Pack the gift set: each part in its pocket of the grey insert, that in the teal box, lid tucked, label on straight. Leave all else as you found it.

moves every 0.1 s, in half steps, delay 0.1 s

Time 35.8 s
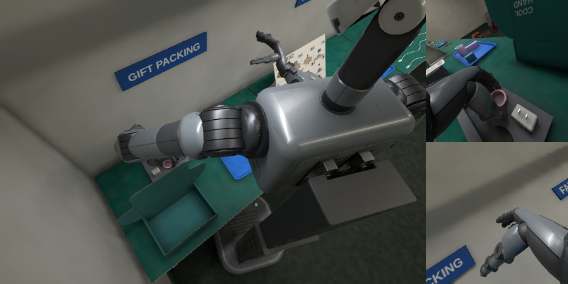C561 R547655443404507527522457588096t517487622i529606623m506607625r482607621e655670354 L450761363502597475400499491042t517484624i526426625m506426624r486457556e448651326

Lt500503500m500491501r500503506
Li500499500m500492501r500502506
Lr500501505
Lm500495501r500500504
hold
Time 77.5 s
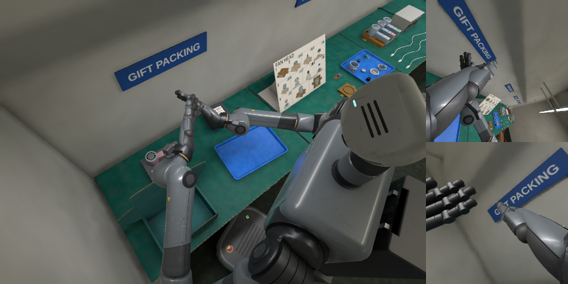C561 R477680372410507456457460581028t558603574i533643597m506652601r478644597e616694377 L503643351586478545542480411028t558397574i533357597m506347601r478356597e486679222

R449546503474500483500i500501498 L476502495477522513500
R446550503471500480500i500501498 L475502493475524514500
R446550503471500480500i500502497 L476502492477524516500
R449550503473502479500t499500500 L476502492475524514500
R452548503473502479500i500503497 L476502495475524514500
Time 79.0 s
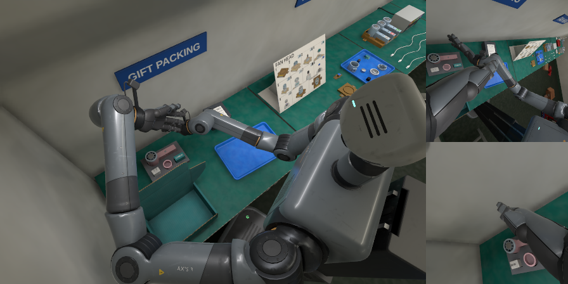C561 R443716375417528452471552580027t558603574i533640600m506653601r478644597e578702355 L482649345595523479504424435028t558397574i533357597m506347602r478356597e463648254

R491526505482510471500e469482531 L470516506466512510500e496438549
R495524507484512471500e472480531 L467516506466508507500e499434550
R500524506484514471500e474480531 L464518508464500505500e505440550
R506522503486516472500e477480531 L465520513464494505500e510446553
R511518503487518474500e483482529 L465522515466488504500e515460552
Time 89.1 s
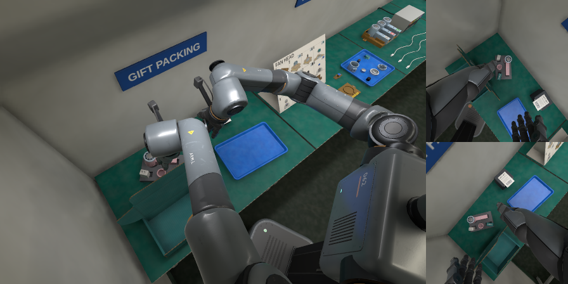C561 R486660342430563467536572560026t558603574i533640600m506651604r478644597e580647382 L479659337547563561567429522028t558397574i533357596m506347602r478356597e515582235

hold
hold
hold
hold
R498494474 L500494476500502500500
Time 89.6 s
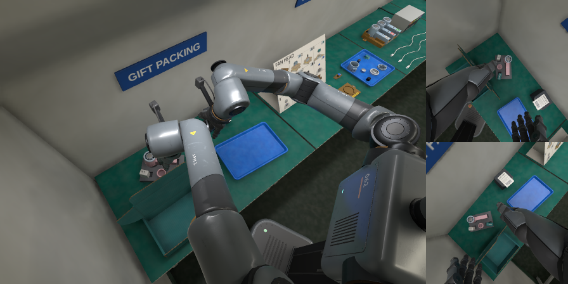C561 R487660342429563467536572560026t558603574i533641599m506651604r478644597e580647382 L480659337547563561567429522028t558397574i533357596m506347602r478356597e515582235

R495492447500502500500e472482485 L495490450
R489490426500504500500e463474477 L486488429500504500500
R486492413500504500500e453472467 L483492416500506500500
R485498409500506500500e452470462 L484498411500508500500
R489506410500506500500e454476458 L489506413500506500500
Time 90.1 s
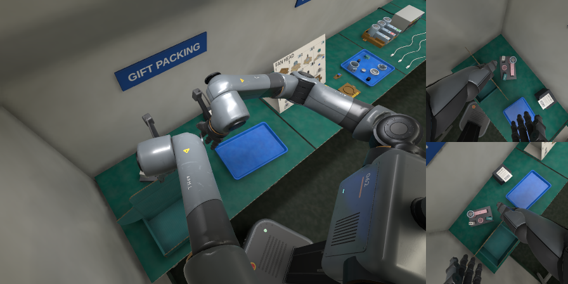C561 R485658327429563469537572559026t558603574i533641599m506651604r478644597e572642377 L478657323549564560568429520028t558397574i533357596m506347602r478356597e515581223

R494520416500506500500 L492520420500506500500e499524425
R499538425500504500500 L498538426499506499500e495534432
R503558443500504500500 L501558445499506499500e494528457
R505574463 L505576463e492520483
R508584479 L507586478e489520497
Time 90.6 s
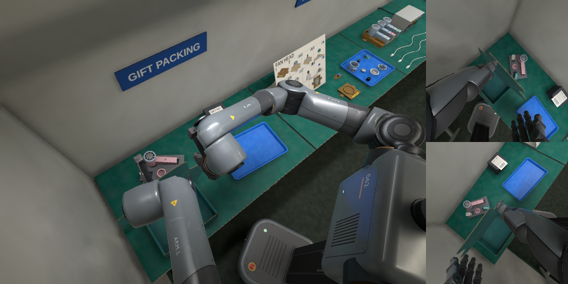C561 R483666306427563473540571558026t558603574i533641599m506651604r478644597e562642366 L476665302552563557569429516028t558397574i533357596m506347601r478356597e515586206

R509588489 L506586486e483528499
R505588490 L503586489e477538502
R499588487500498500500 L498588486501498501500
R491588487500496500500m500502498 L491588484501496501500e477538507
R486586488500496500500m500503496 L485588484500494500500e476544509
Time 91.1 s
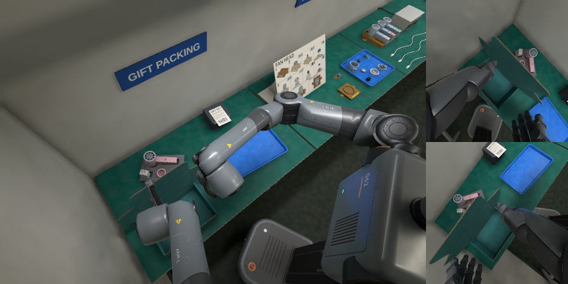C561 R484690301427563472540572557027t558603574i533641599m506651604r478644597e564653364 L477689297552563557569429516028t558397574i533357596m506347601r478356597e510595206

R482586492500494500500m500502497 L482586489500494500500
R479586498500494500500m500502497 L478584493499494501500
R477584505500496500500m500499500 L474582502499494501500
R475578512500496500500m500499501 L474578507
R477562516 L477562513
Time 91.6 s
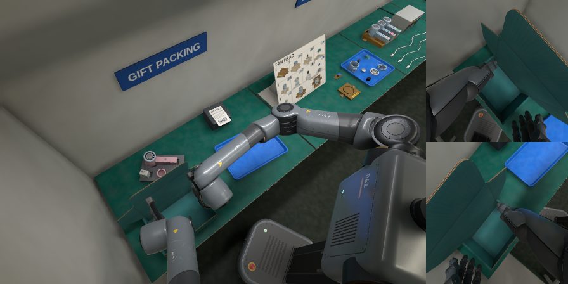C561 R479714300428562469537572559028t558603574i533641599m506654600r478644597e565661359 L471713295550563559568429519028t558397574i533357596m506347601r478356597e503607211

R482542519 L479542516501498501500
R492520512 L488520511
R498504504
hold
L501500499
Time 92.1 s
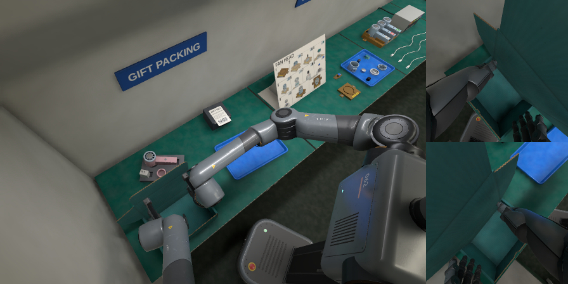C561 R474724303429563468536572560027t558603574i533641599m506653601r478644597e565664357 L467723298549563560568429519028t558397574i533357596m506347601r478356597e500615217

hold
R500500500
R504490499499496501500 L501490501501500499500
R512472495494490503500 L507474502506500500500
R522458488490484504500 L517460501513502499500e510480469
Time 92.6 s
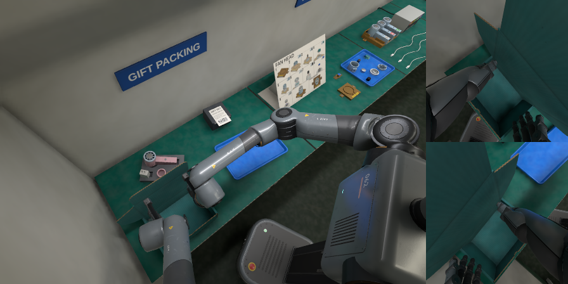C561 R475723303429562467535572560027t558603574i533641599m506653601r478644597e565663357 L467722298549563561568429519028t558397574i533357596m506347601r478356597e500615216

R531452483485478508500 L525454501521504497500e512486457
R533452480481474509500 L530452503527506497500e514498444
R534454478481472509500 L532454503527506497500e516508440
R533456480481472512500 L534454504529506496500
R536458486481472512500 L535456506530506497500
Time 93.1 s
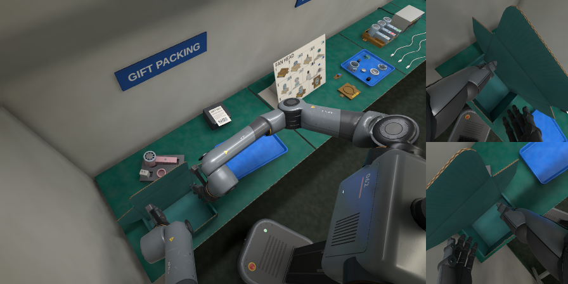C561 R483711297434552445518582555027t558603574i533641599m506653601r478644597e573663368 L473710299552549570567426503028t558397574i533357596m506347601r478356597e504613204

R541458498481474515500e556512541 L538456506530508497500
R545454511481476517500 L541454509528508499500
R550454525481478520500 L542452510530508500500
R550454541482480525500 L545450513528510501500
R552456558482486527500 L545450513528510501500
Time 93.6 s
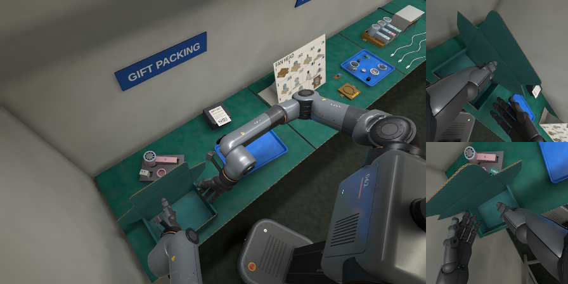C561 R494697297444531423494591541027t558603574i533641599m506653601r478644597e589664380 L484696301557528577565428478028t558397574i533357596m506347601r478356597e509618190

R553458570483490529500 L547450516528512504500
R553462579487494531500 L550450517528512504500
R551466583490498531500 L549448518528512504500e518538470
R551472586492502529500 L550448519528512504500e517544474
R550478587494506529500 L551446521527512506500
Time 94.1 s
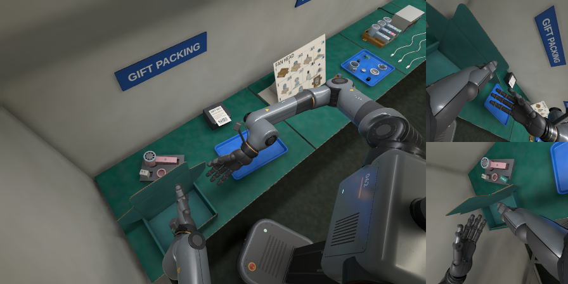C561 R508686314446507416468590529027t558603574i533641599m506653602r478644597e621660391 L496683305564512576565438456028t558397574i533357596m506347601r478356597e514625181

R551482586497508530500i500502497 L551442524528512504500
R552484587500510530500 L551442526528510504500
R554488589503514530500 L554442527527510503500
R555492588506516530500 L552438528527512503500e519600491
R555494588506518530500 L551438529527510503500
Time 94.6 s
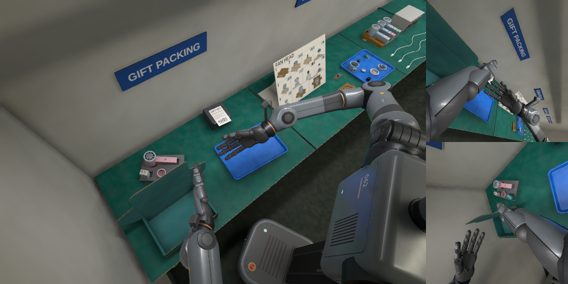C561 R523679339440489421445577531027t558603574i533641599m506653602r478644597e653661385 L512665311572496569561457433028t558397574i533357596m506347601r478356597e516633179

R557496589507518529500 L545436526527508500500
R557500589509520527500 L547440528525510501500
R552502587507520526500 L543446529524508500500
R545504573506518522500 L536454527518506499500
R534504553505514517500 L527464518513504499500
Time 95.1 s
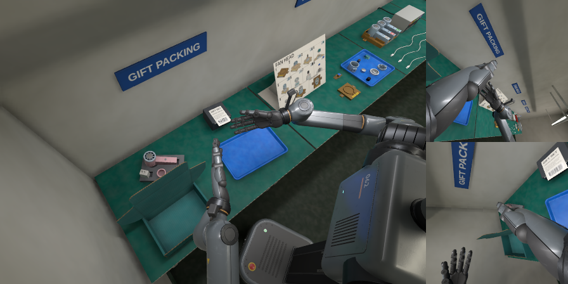C561 R538677363432479430434558548027t558603574i533641599m506653602r478644597e672677358 L525648318578482559555476420028t558397574i533357596m506347601r478356597e517652182

R521502532502508511500 L517478509507504499500
R509500513501504504500 L506492503504502499500
hold
hold
L500500500
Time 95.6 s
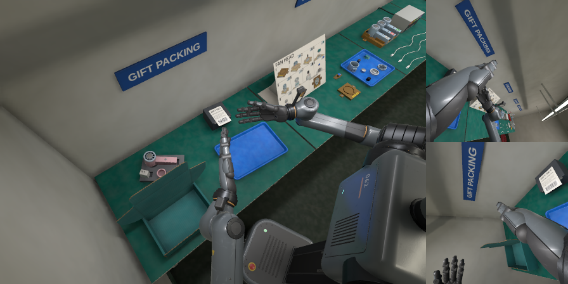C561 R543677371429475434433551554027t558603574i533641599m506653602r478644597e673682349 L529643321580477555552482417028t558397574i533357596m506347601r478356597e516655185

Le503504500
Le511526501
Le518542502
Le522552507
L501500501e525558510
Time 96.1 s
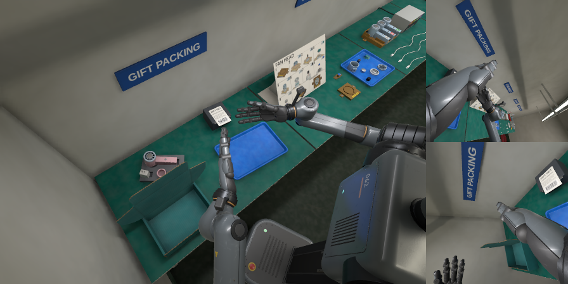C561 R543677371429475435433551554027t558603574i533641599m506653602r478644597e673682349 L529643321580477556553482417028t558397574i533357596m506347601r478356597e518660185

Le530564516
R500500500 Le537568520
L503498500e544574528
Le549576536
Le554576545
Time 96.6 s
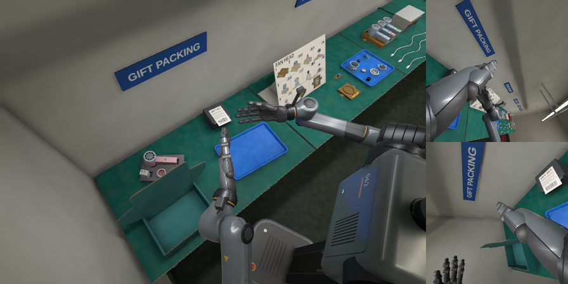C561 R543677371429475435433551554027t558603574i533641599m506653602r478644597e673682349 L529643321580477556553482417028t558397574i533357596m506347601r478356597e527678190

Le560572554
L501500501e564566561
Le563558567
Le543536547
hold
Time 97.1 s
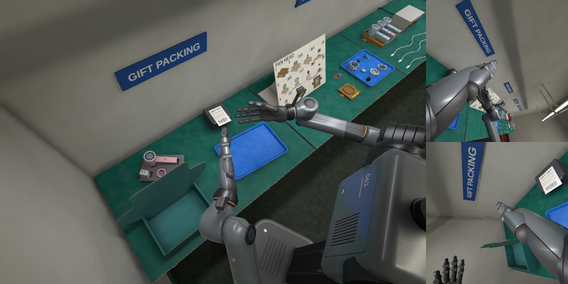C561 R543677371429475435433551554027t558603574i533641599m506653602r478644597e673682349 L529643321580477556553481417028t558397574i533357596m506347601r478356597e543697205

hold
hold
B504500500
B513500500
B525500500
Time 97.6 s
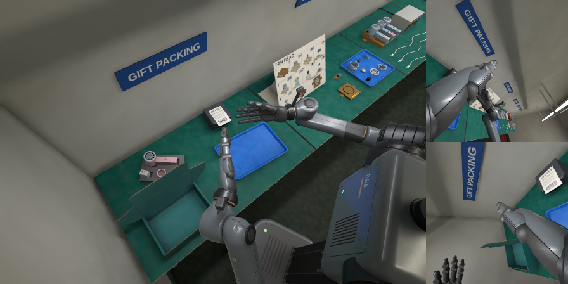C561 R542677371429475434433551554027t558603574i533641599m506653602r478644597e672682349 L529643321580477556553482417028t558397574i533357596m506347601r478356597e545698207

B537500498
B548500496
B556499496
B560499497
B562499498
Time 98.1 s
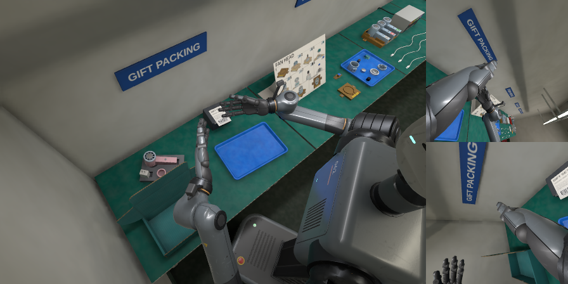C561 R525677379429475434433551554027t558603574i533641599m506653602r478644597e653682359 L512643329579477557553482418028t558397574i533357596m506347601r478356597e526698217

B562499500
B559499501
B553499502
B544500502
B534500502
